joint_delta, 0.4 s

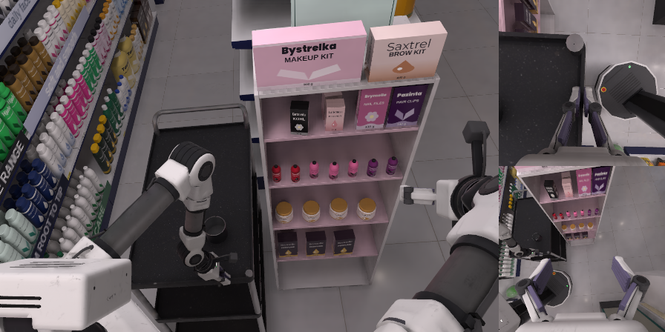R joints 169 10 82 23 -61 129, 589 -225 1558, 47 45 -76, 66 -75 -4, 96. L joints 98 8 123 -23 40 -33, 396 228 870, 24 -24 -94, -71 -71 0, 6. Torso joints 838. Camera 138 -306 2107, 41 50 -76, 69 -72 -10

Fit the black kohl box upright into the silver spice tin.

R498501498500500500500 L504479491503493528495
